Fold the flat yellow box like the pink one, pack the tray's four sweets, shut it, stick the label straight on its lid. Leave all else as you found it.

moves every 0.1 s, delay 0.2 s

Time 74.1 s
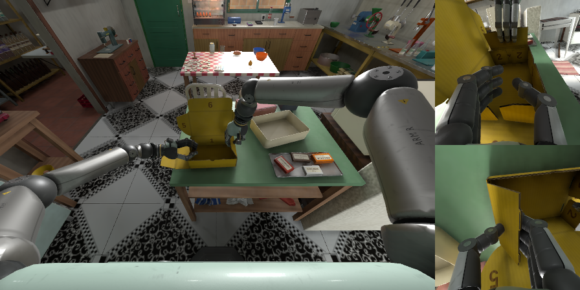C549 R513634376484598513401485495000t500486642i523501644m500503645r477503647e577537320 L466643369596519518514522403016t500517645i523484646m500484647r477484646e377588287 E500549

Rt500512495i500495497m500492496r500487493 Lr500500501
Rt500504499i500498499m500497499r500495498
Rt500499500i500501500m500501500r500501500
hold
Rt500499500i500501500m500501500
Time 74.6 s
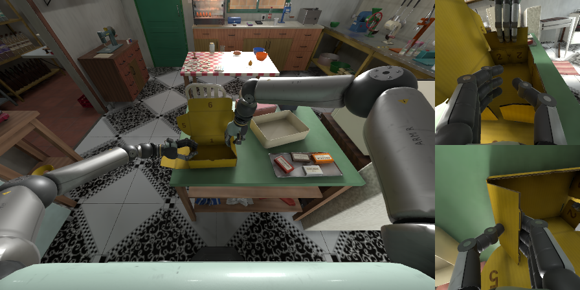C549 R513634376484598513401485495001t500485642i523502644m500504646r477505647e577537320 L466643369597519518514522403016t500517645i523484646m500484647r477484647e377588287 E500549

Rt500499500r500500499
Rt500497500i500503499m500503499r500502499
Rt500490502i500510501m500510500r500508499
Rt500483503i500517502m500517501r500512499
Rt500476503i500518502m500518501r500521499
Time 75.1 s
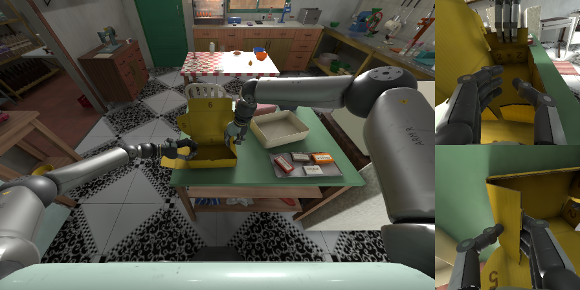C549 R513634376484598513401484495004t500484641i523504644m500506645r477507647e578537320 L466643369597519518514522403016t500517645i523484646m500484647r477484647e377588287 E500549

Rt500474501i500518501m500517501r500519500
Rt500474500i500515501m500514501r500516501
Rt500480499
Ri500506500m500505500
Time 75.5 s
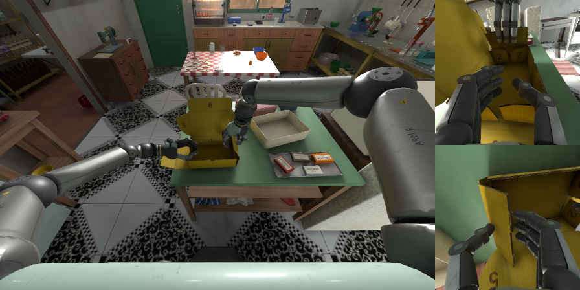C549 R513635376484598513401484495048t500460645i523525646m500526646r477527646e578538319 L466643369596519518514522403016t500517645i523484646m500484647r477484647e377588287 E500549

Rt500495499r500501500
Rt500501500
Rt500505501 Lr500500499
Rt500507501
